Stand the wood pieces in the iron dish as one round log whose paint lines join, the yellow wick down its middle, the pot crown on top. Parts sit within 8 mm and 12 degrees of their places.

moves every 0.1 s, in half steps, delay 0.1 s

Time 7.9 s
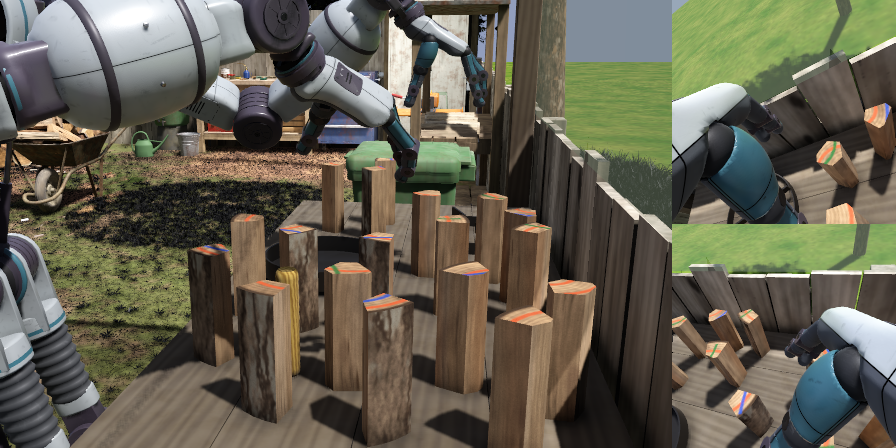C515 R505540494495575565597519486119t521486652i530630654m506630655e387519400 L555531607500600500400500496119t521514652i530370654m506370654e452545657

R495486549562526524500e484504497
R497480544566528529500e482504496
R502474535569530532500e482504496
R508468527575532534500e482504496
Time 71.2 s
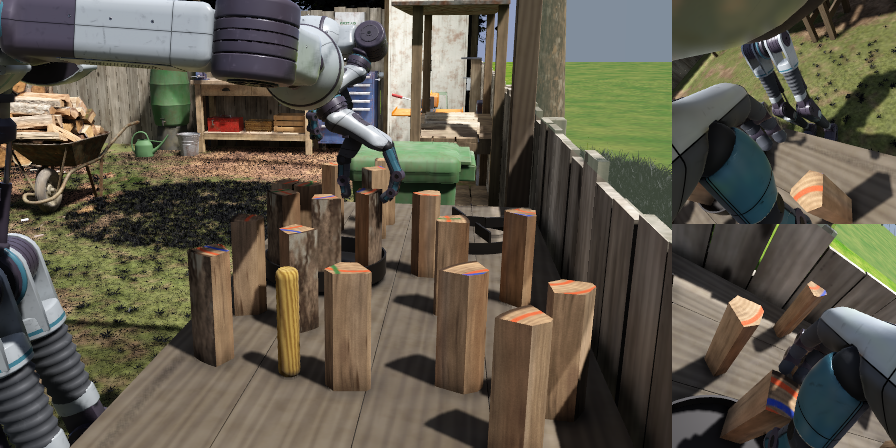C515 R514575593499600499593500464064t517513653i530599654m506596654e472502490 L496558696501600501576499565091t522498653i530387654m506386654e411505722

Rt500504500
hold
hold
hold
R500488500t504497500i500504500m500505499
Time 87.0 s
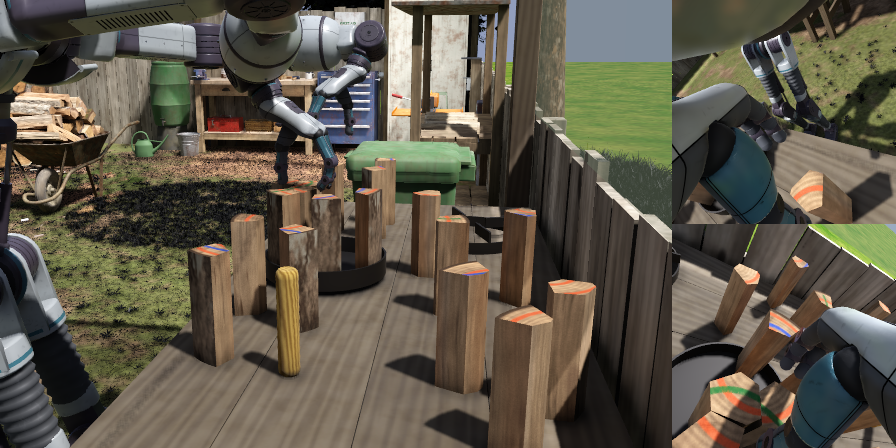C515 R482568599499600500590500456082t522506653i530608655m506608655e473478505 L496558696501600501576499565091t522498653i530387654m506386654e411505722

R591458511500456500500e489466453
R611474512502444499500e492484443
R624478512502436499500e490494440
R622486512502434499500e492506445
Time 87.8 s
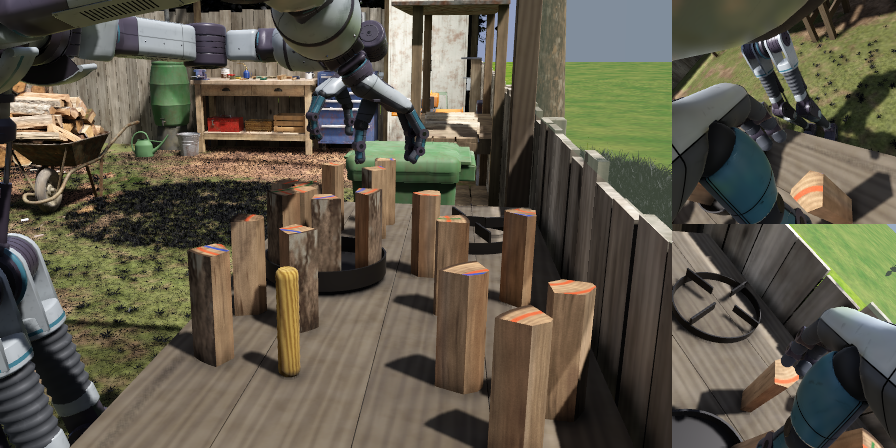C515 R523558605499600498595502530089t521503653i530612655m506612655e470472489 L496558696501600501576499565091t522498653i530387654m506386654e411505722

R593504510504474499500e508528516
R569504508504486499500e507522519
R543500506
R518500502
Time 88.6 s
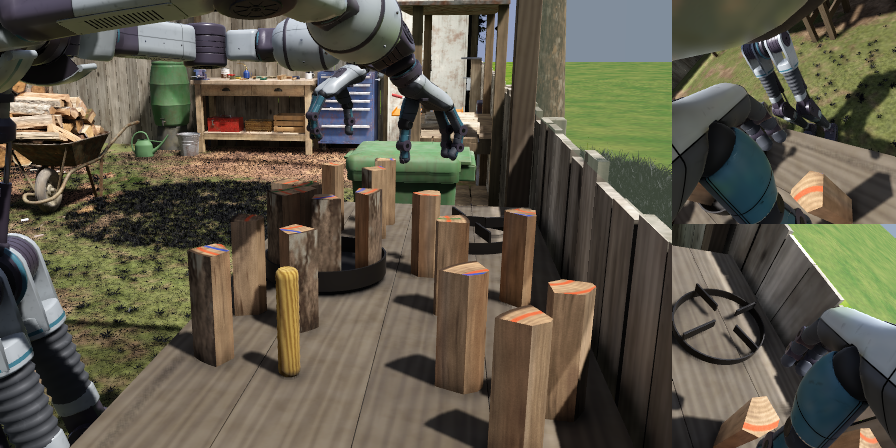C515 R545558607500600500587500550089t521503653i530612655m506612655e472478493 L496558696501600501576499565091t522498653i530387654m506386654e411505722

hold
R500512500t500503500i500497500m500497500
R500528500t500504500i500495500m500495500
R500550500t500504500m500495500
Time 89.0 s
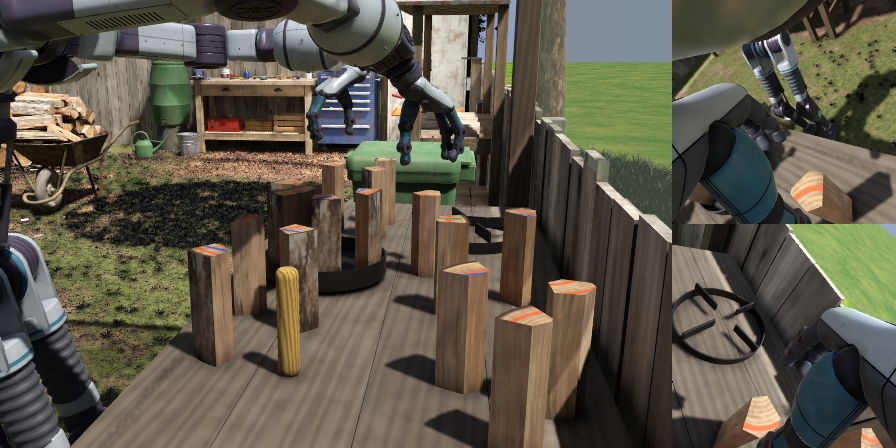C515 R545560607500600500587500550086t521504653i530611655m506611655e472478493 L496558696501600501576499565091t522498653i530387654m506386654e411505722

R502562499t500504500i500495500m500495500e505530507
R500568500t500504500i500495500m500495500e505532509
R501562502t500504500i500495500m500495500e503532509
R498550501t500504500i500495500m500495500
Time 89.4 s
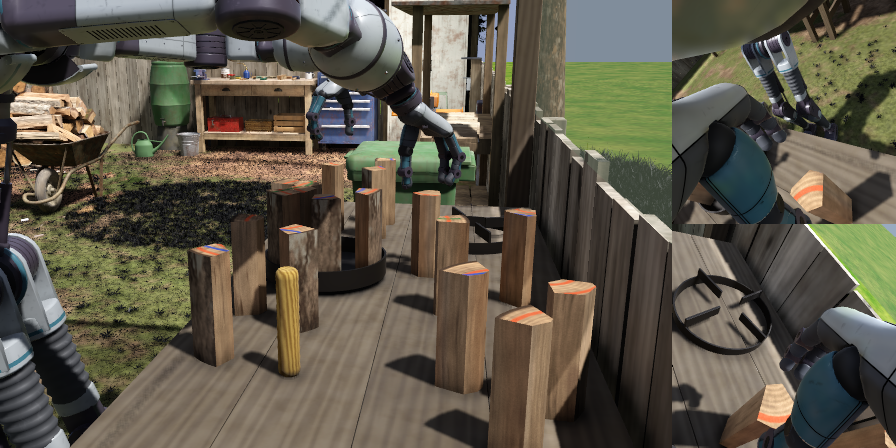C515 R545573607500600500587500550075t522509653i530604655m506604655e473485494 L496558696501600501576499565091t522498653i530387654m506386654e411505722

R498534501t500504500i500495500m500495500
R500518500t500504500i500495500m500495500
Rt500504500i500495500m500495500
Rt500504500i500495500m500495500
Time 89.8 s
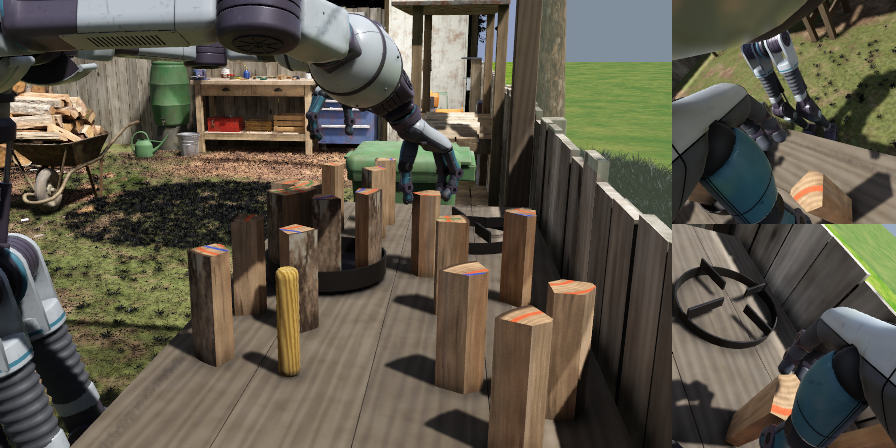C515 R545580607500600500587500550064t522514653i530598655m506598655e473490495 L496558696501600501576499565091t522498653i530387654m506386654e411505722

Rt500504500i500495500m500495500
Rt500504500i500495500m500495500
Rt500505500i500495500m500495500
Rt500505500i500495500m500494500
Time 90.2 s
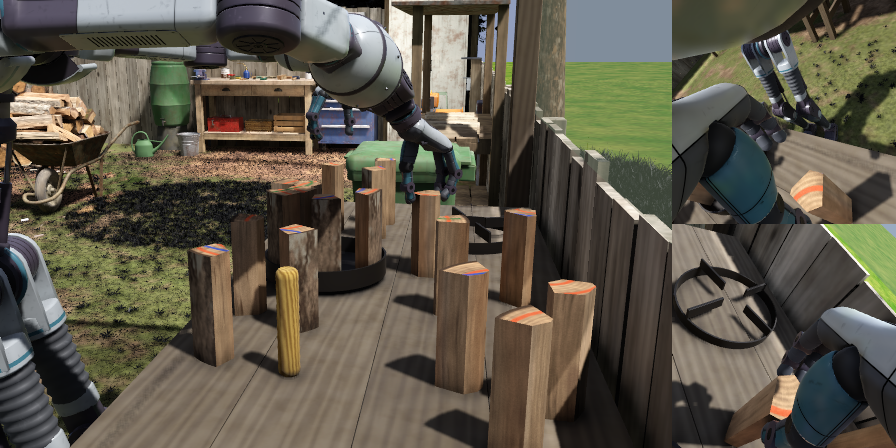C515 R545579608500600500587500550053t522518653i530592655m506592655e473490495 L496558696501600501576499565091t522498653i530387654m506386654e411505722

Rt499500500i500499500m500499500
Rt500513498i500492498m500496498
Rt502526495i499484496m500492497
Rt503536491i499478494m500488496
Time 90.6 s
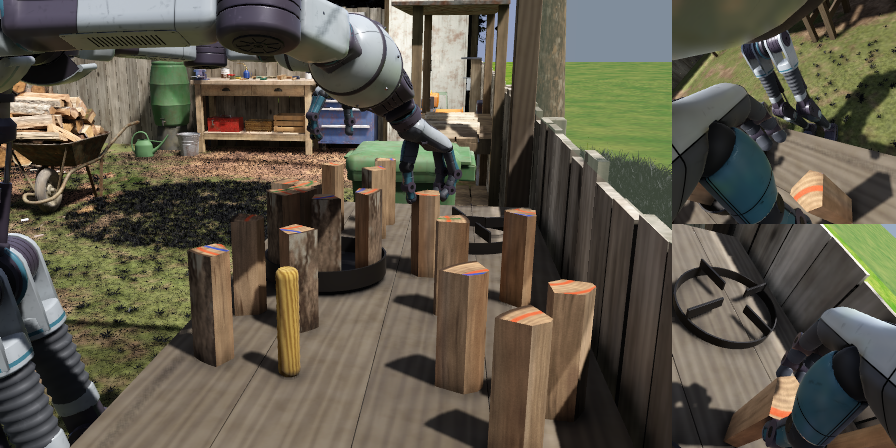C515 R545579607500600500587500550048t521521653i530589654m506590654e473490495 L496558696501600501576499565091t522498653i530387654m506386654e411505722

hold
Rt503536491i500476494m501486496
Rt503535491
Ri499477494
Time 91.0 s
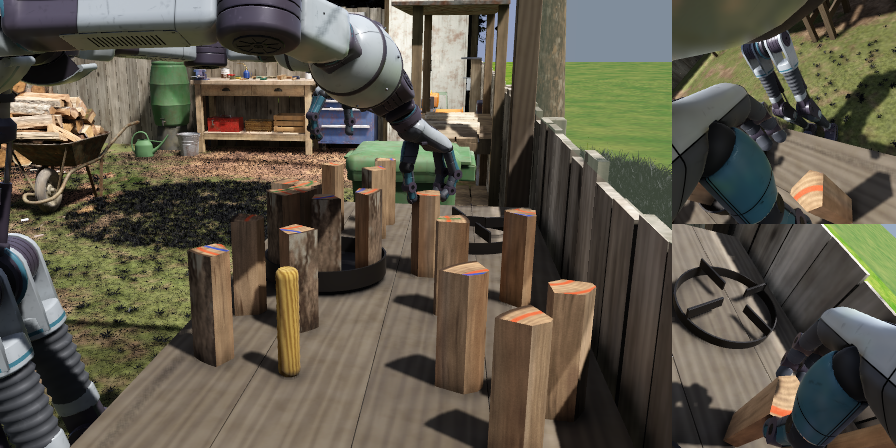C515 R545579607500600500587500550045t522522653i531588654m505589654e473490495 L496558696501600501576499565091t522498653i530387654m506386654e411505722

hold
R499498498
R497488499
R498472501
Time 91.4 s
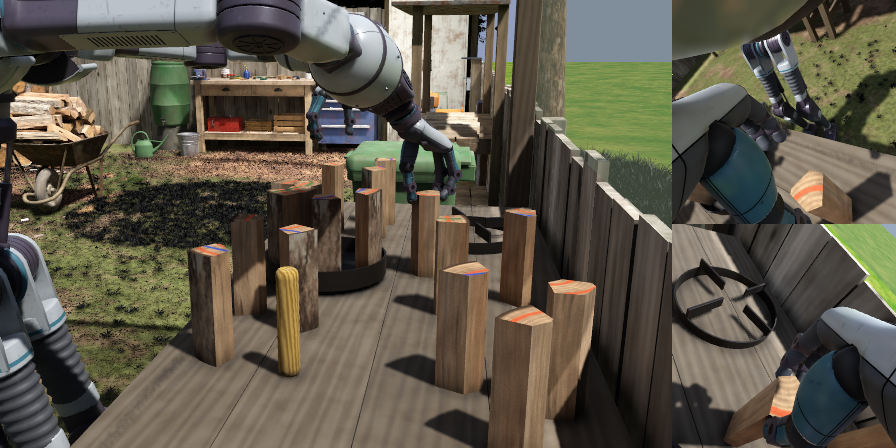C515 R545579607500600500587500550045t522522653i531587654m505589654e473490495 L496558696501600501576499565091t522498653i530387654m506386654e411505722

R501444502e499466496
R498420501e495452493
R498394501500496500500e492442490
R497378499500494500500e491438486
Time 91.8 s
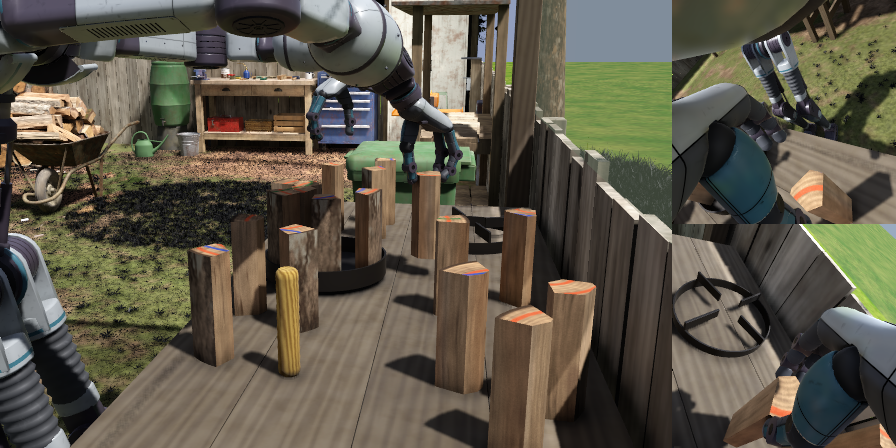C515 R545569607500600500587500550045t522522653i531587654m505589654e473483494 L496558696501600501576499565091t522498653i530387654m506386654e411505722

R493372498500490500500e489438483
R482376496499488503500e486442480
R464378494501486502500e481440471
R445390489500486500500e477442462
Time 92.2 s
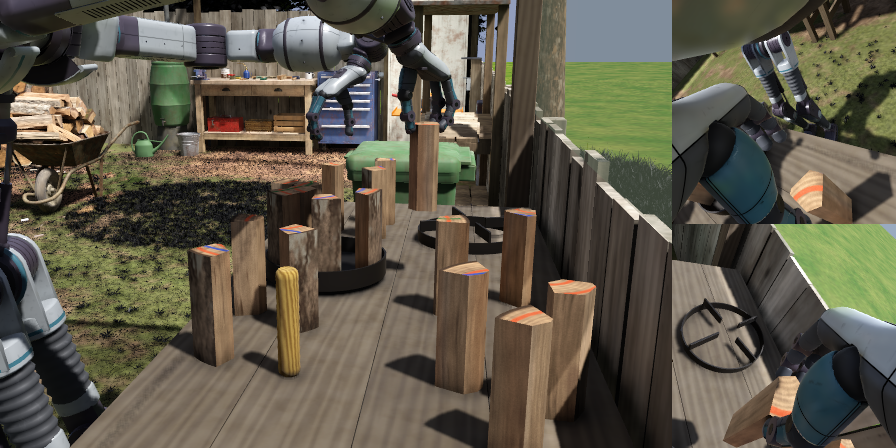C515 R542539607500600500582500557045t522522653i531587654m505589654e470470490 L496558696501600501576499565091t522498653i530387654m506386654e411505722

R419416483498486501500e476454451
R401436479498486501500e475460443
R387456476501486502500e471464438
R380476474501486502500e471474438
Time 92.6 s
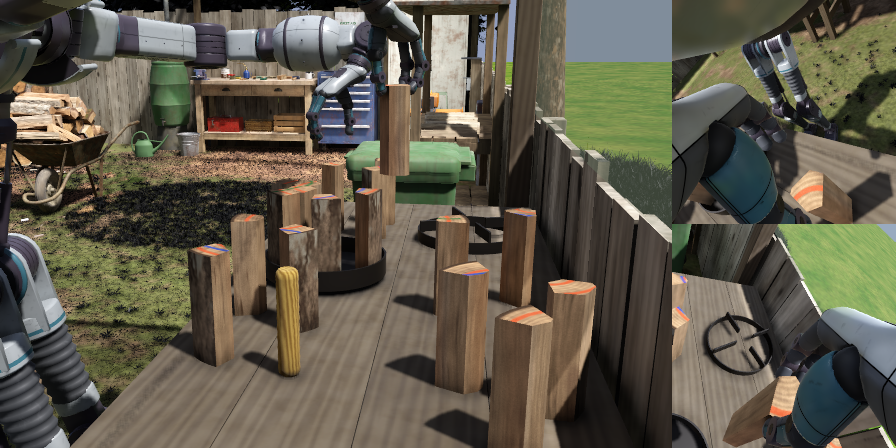C515 R524522603502600499576499565045t522522653i531587654m505589654e465459479 L496558696501600500576499565091t522498653i530387654m506386654e411505722

R387490478499488503500e474484448
R401506479499490503500e480494458
R424534485499490503500e490508467
R445560489499490503500e498524477
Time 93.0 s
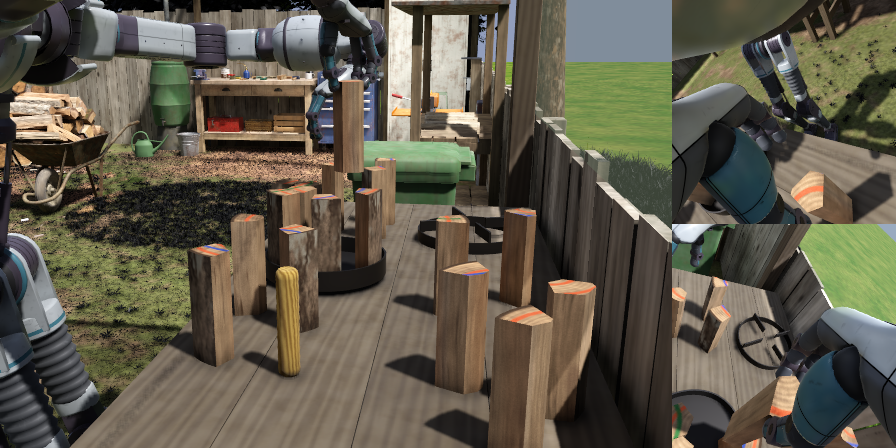C515 R501522598502600500570499571045t522522653i531587654m505589654e459455467 L496558696501600501576499565091t522498653i530387654m506386654e411505722

R468590495499488503500e510544488
R486606497501488502500e515556494
R495626498499490503500e520570501
R500618500500492500500e518568504
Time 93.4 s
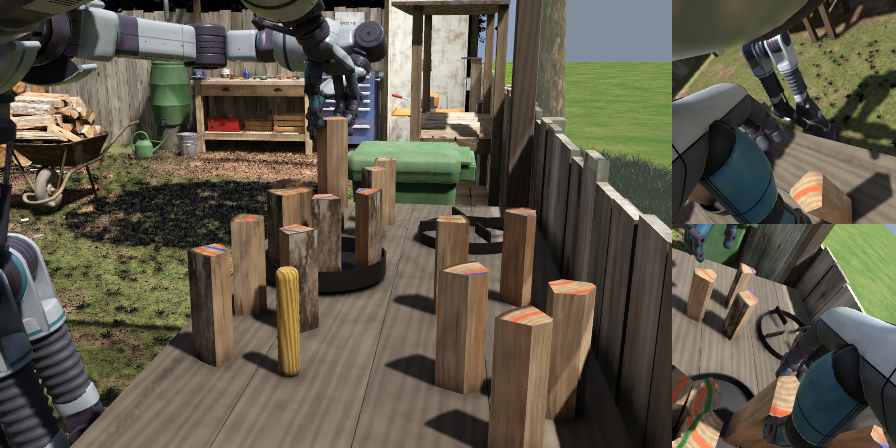C515 R495543597500600499564500577045t522522653i531587654m505589654e460464464 L496558696501600501576499565091t522498653i530387654m506386654e411505722

R498604501500494500500e515560505
R496590500e513554506
R500556500e506534504
R500536500e503522503
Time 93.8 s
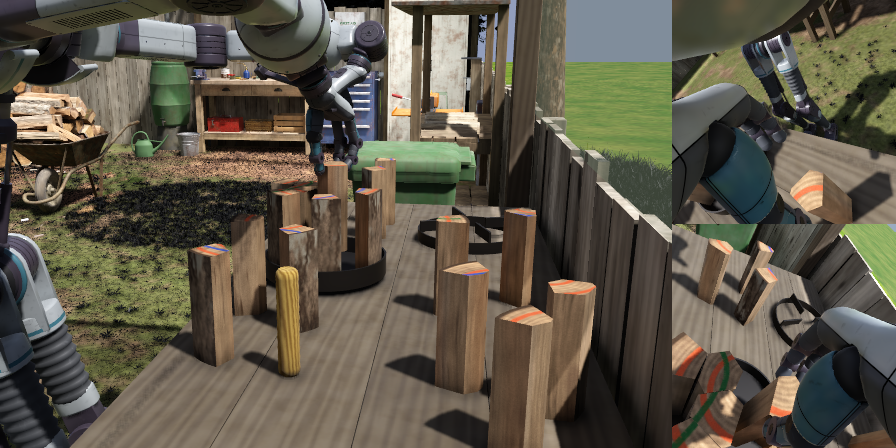C515 R495562597500600499561501579045t522522653i531587654m505589654e464477465 L496558696501600501576499565091t522498653i530387654m506386654e411505722

R498518501e503512501
Re502504499
hold
hold
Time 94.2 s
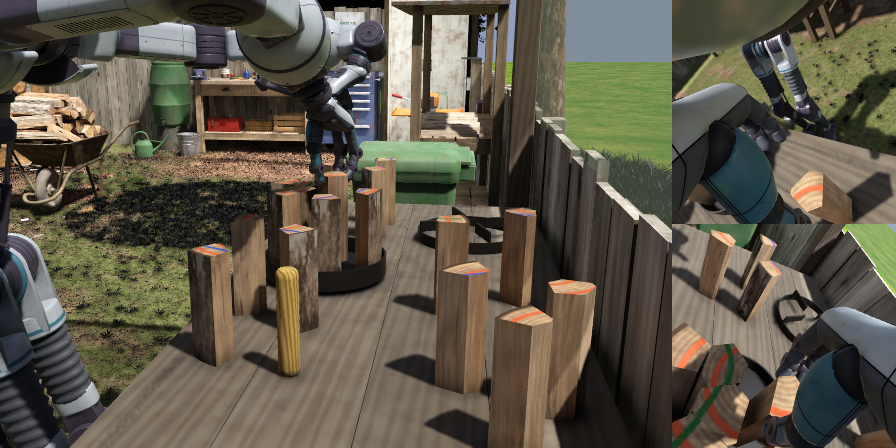C515 R495567597500600499561501579045t522522653i531587654m505589654e465481466 L496558696501600501576499565091t522498653i530387654m506386654e411505722

R497500499
R495504498
R492506495
R488504492
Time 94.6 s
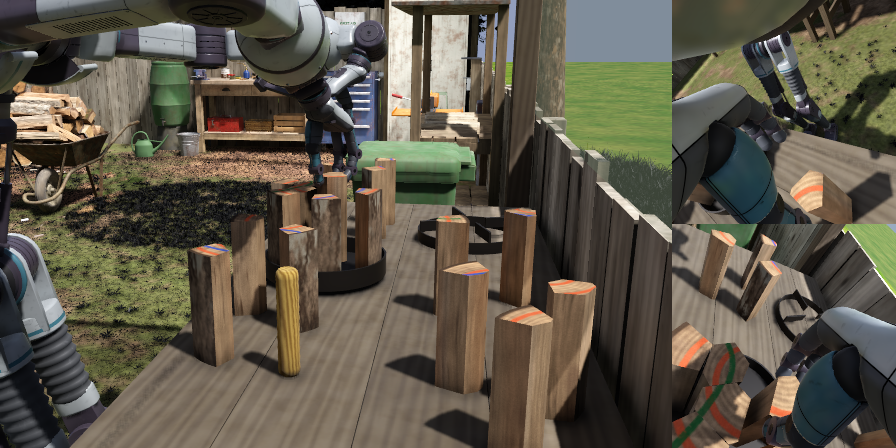C515 R494568597500600499561501579045t522522653i531587654m505589654e464481466 L496558696501600501576499565091t522498653i530387654m506386654e411505722

R483502489
R480502486
R481504488
R486504490
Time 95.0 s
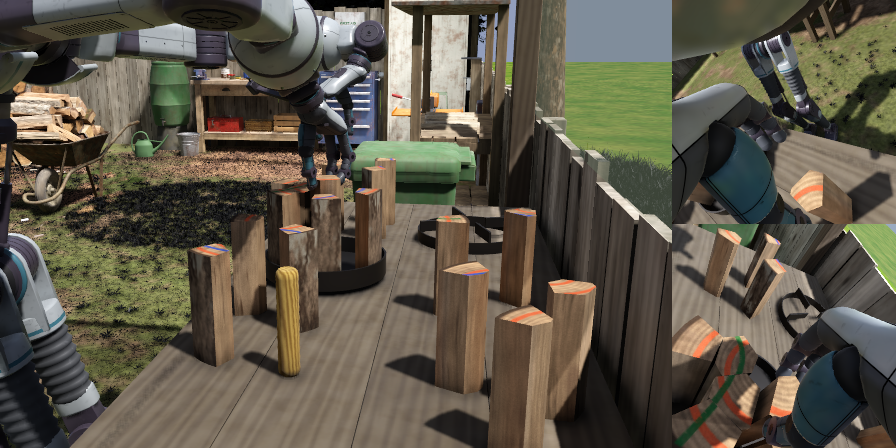C515 R490569594500600499561500579045t522522653i531587654m505589654e463482463 L496558696501600501576499565091t522498653i530387654m506386654e411505722

R491504493
R494506496
R496512500e501500502
R497516499
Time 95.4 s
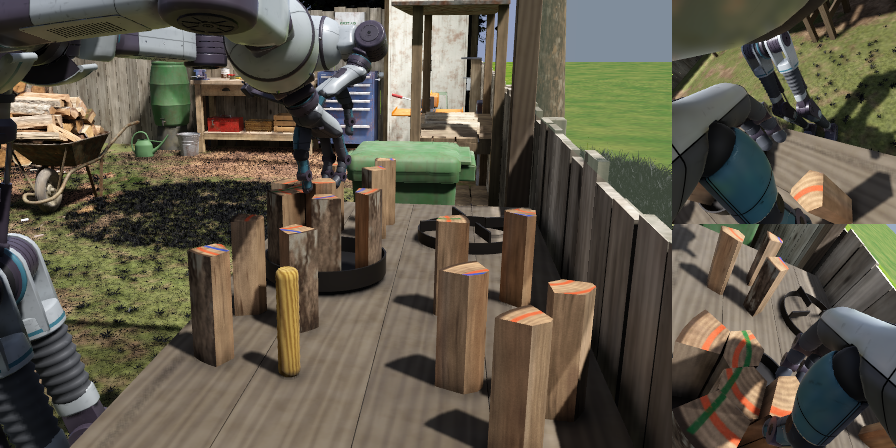C515 R489570593500600499561500579045t522522653i531587654m505589654e463483461 L496558696501600501576499565091t522498653i530387654m506386654e411505722

R500518500
R500522500
R500516500
R500510500
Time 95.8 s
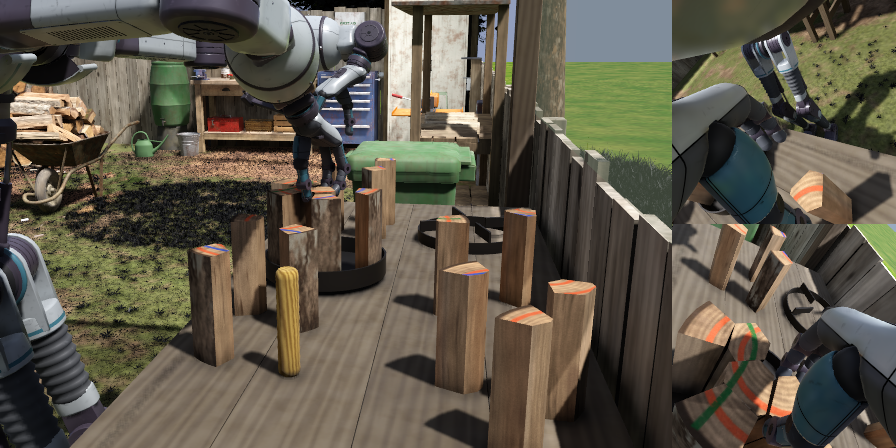C515 R488575593500600499561501579045t522522653i531587654m505589654e463485462 L496558696501600501576499565091t522498653i530387654m506386654e411505722

hold
hold
hold
hold
Rt497506499i500502500m500507500
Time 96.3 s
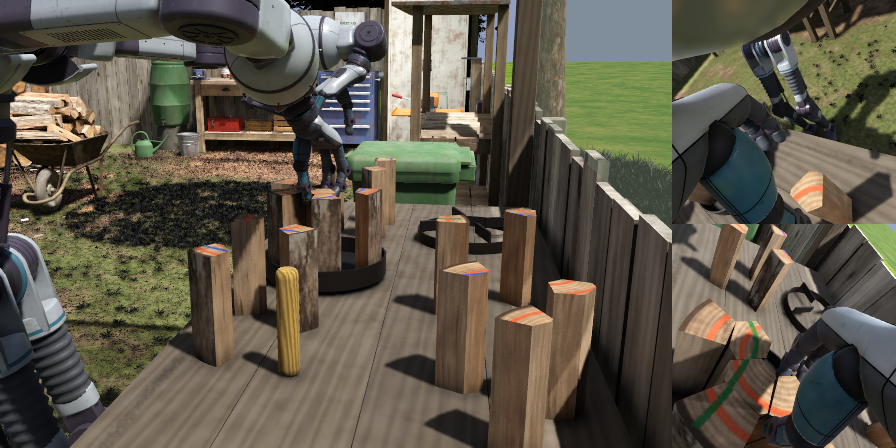C515 R488575593500600499561500579045t522522653i531587654m505589654e463486462 L496558696501600501576499565091t522498653i530387654m506386654e411505722

Rt495488499i500512500m500512500
Rt495487499m500512500
Rt498487499i500510499m500509499
R500500500t499498500i499500500m500499500
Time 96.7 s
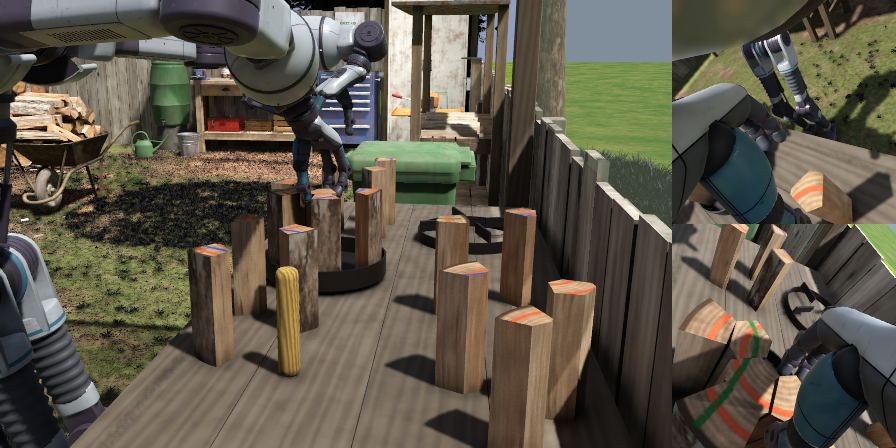C515 R488576593500600499561500579063t517514652i531597655m505599655e463486462 L496558696501600501576499565091t522498653i530387654m506386654e411505722

Rt501507500i499496500m501495500
Rt501509501
Rt501507500i500497500
Rt500504500m500499500
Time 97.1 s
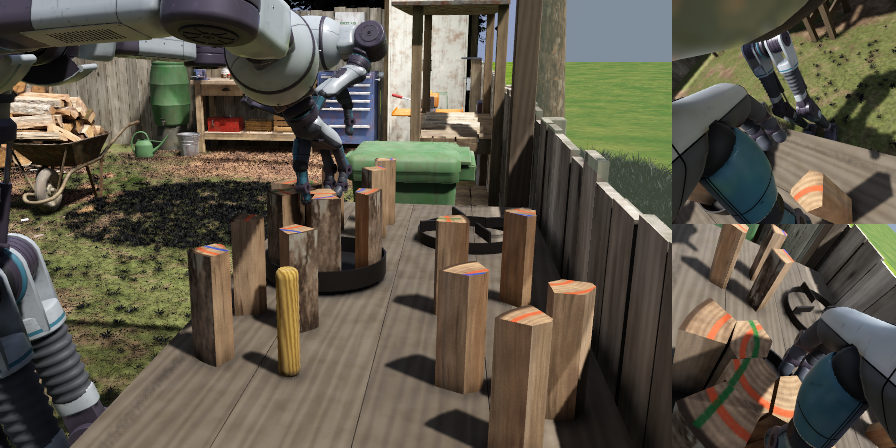C515 R488576593500600499561500579060t517516652i530596654m506598654e463487462 L496558696501600501576499565091t522498653i530387654m506386654e411505722

Rt500502500m500499500
hold
hold
R500486500t504498500i500503500m500502500
R501470497t504494500i500507500m500506500
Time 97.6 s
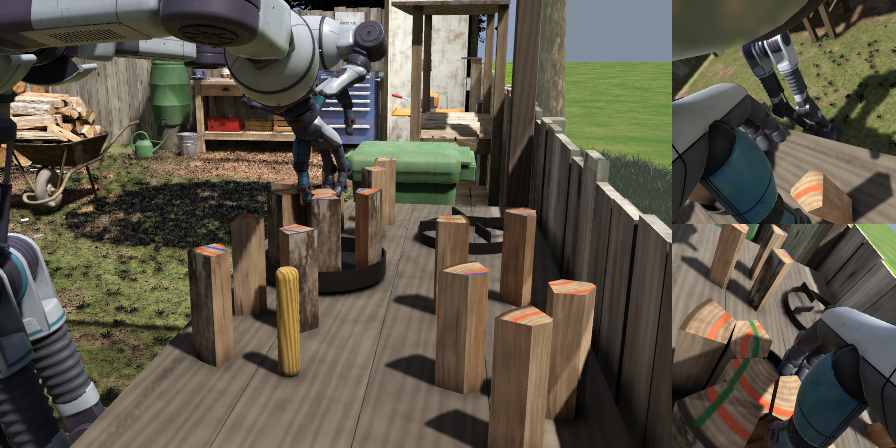C515 R488576593500600499561501579055t518520653i530595654m506596654e463487462 L496558696501600501576499565091t522498653i530387654m506386654e411505722

R507450485t503491500i500510500m500509500e488460485
R513438467500504500500t501490500i500511500m500510500
R528442436500510500500t500489500i500510500m500510500
R539460409500516500500i500507500e456474427
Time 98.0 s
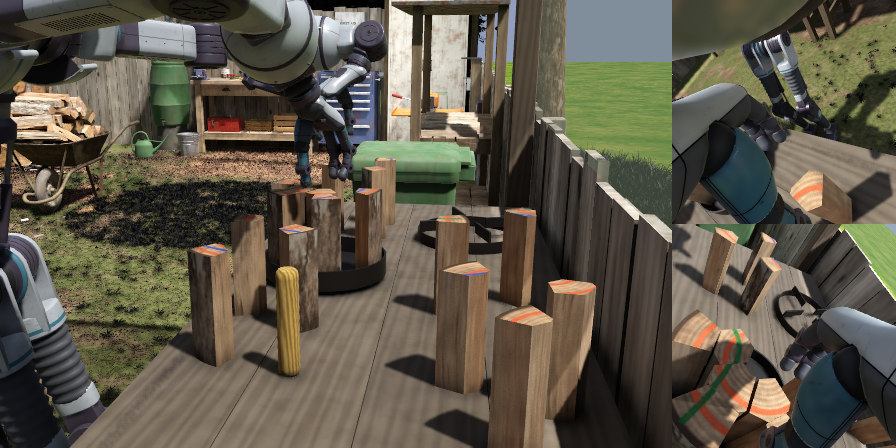C515 R491564588501600499563500578077t521510653i530607654m506607654e461480458 L496558697501600500576499565091t522498653i530387654m506386654e411505722

R547472391500524500500e449484421
R549478384500534500500e446492424
R550486383500540500500e448500430
R550490383498544501500e451502437
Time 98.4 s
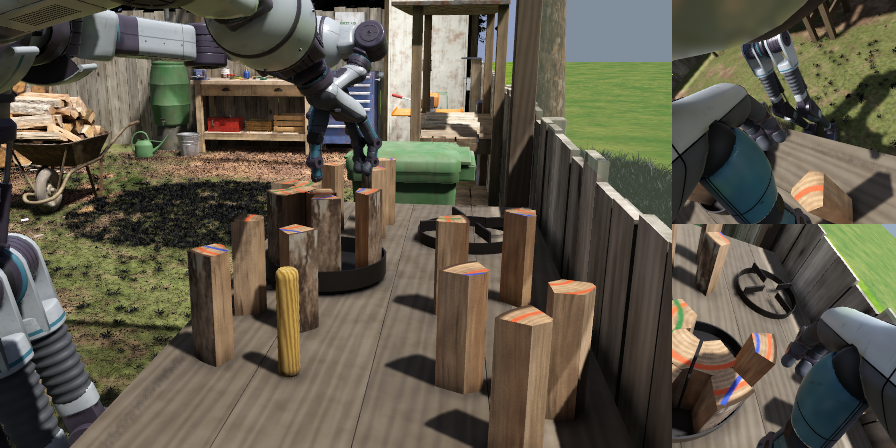C515 R501559564501600500577500563087t521504653i530612654m506612654e450476442 L496558696501600501576499565091t522498653i530387654m506386654e411505722

R549496386498548501500e454506445
R551494385500548500500e454504451
R550498383500548500500e459506458
R550502383497548499500e462508461
